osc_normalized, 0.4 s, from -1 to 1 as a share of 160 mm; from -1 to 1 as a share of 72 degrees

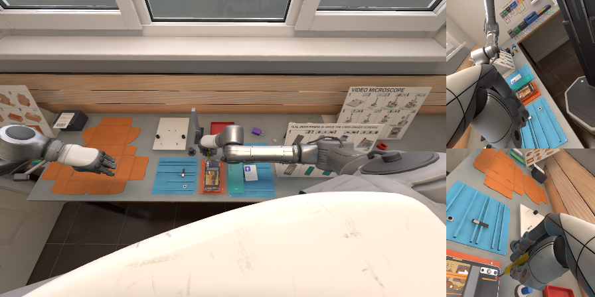R 504 -69 114, 5 1 -100, 61 79 4, 4, tips 17 38 134, 26 58 135, 8 59 135, -11 38 70. L 450 300 273, -6 -17 -98, 31 94 -17, 0, tips 23 -48 87, 19 -52 135, 6 -47 80, -11 -44 71. Base. Head -18 60. Camera 117 -18 830, 47 -16 -87, -31 -95 0

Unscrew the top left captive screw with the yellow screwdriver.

[0.001, 0.000, 0.003, 0.001, 0.001, 0.425, 1.00, 0.000, 0.000, 0.000, 0.000, 0.000, 0.000, 0.000, 0.000, 0.000, 0.000, 0.000, 0.000, 0.002, -0.001, -0.001, 0.000, 0.000, 0.000, 1.00, 0.000, 0.000, 0.000, 0.000, 0.000, 0.000, 0.000, 0.000, 0.000, 0.000, 0.000, 0.000, 0.000, 0.000, 0.000, 0.000, 0.000]
